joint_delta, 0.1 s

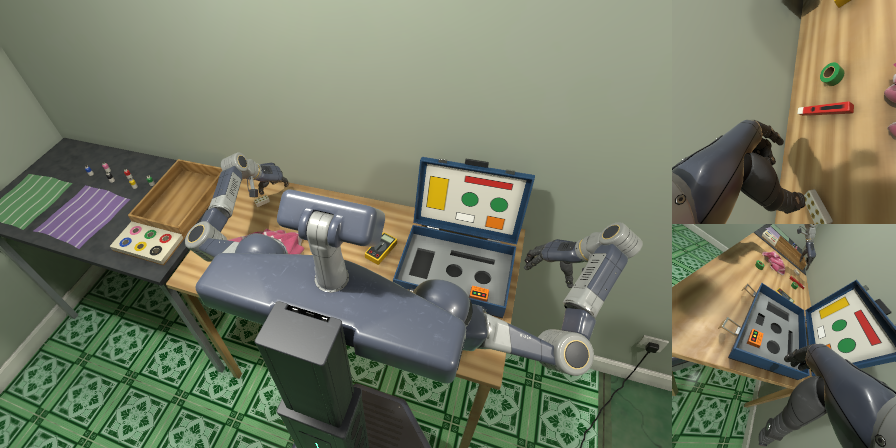R joints 70 71 -56 62 94 -106 -82, 450 -447 154, 0 0 -100, 28 96 0, 96, tips 15 -12 123, 21 106 124, 4 106 125, -13 107 122, -28 104 102. L joints 66 74 -71 53 93 -63 -75, 590 505 110, 24 25 -94, -69 73 2, 53, tips 15 0 124, 15 -93 125, 6 -43 74, -10 -40 66, -21 -39 60. Torso joints 547. Base. Camera -428 -274 1250, 59 32 -74, 37 -92 -10

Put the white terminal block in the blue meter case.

Rt500500500 L461518528358525507409501t500500500i500500500m500500500r500500500l500500500 B500500500
